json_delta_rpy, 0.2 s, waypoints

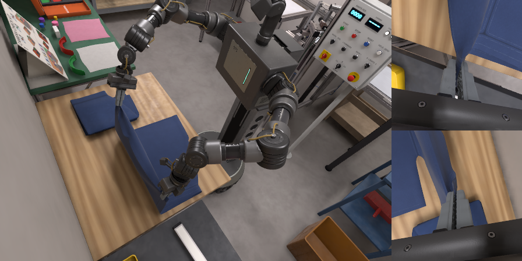R 722 -21 271, 34 39 -86, 93 0 37, 3. L 665 407 156, 35 3 -94, -93 -11 -35, 6. Base. Camera 841 692 1048, -39 -48 -79, -89 43 18

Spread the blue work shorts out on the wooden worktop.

{"right": {"position": {"x": -45.5, "y": -6.2, "z": 3.5}, "rotation": {"roll": -2.3, "pitch": -2.3, "yaw": 4.7}, "grip": 0.00}, "left": {"position": {"x": -25.2, "y": -2.1, "z": 2.3}, "rotation": {"roll": 0.1, "pitch": 0.9, "yaw": -0.4}, "grip": 0.06}}
